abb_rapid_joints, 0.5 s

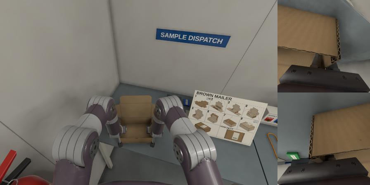R joints -18 62 20 92 17 -28 -3, 530 -70 26, 55 3 -84, -6 100 0, 13. L joints -7 48 44 84 10 -30 0, 519 153 35, 58 2 -82, -6 100 -2, 19. Torso joints 773. Base. Camera 22 5 873, 72 3 -69, 4 -100 0
T_ROB_R: MoveAbsJ [-17.7,62.2,19.7,92.2,17.0,-27.6,-3.3], vmax, fine, tool0;
T_ROB_R: g_MoveTo 13.4;
T_ROB_L: MoveAbsJ [-7.1,47.7,43.7,83.5,10.5,-30.3,0.4], vmax, fine, tool0;
T_ROB_L: g_MoveTo 18.7;
Set_torso [773.1];
Set_base [0.0,0.0,0.0];

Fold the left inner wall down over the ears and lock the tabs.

T_ROB_R: MoveAbsJ [-17.8,64.0,20.6,91.1,16.5,-30.8,-2.8], vmax, fine, tool0;
T_ROB_R: g_MoveTo 8.6;
T_ROB_L: MoveAbsJ [-9.2,49.3,41.8,83.6,21.0,-29.9,-10.0], vmax, fine, tool0;
T_ROB_L: g_MoveTo 18.5;
Set_torso [772.0];
